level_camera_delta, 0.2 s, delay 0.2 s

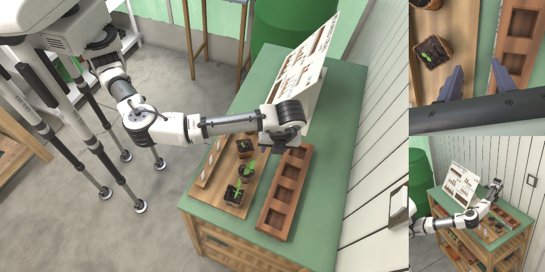R 183 690 416, 2 98 18, 99 1 -13, 47. Base. Camera 802, -4 82 57, 100 5 0

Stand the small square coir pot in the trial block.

R481493511493492501531 B500500500
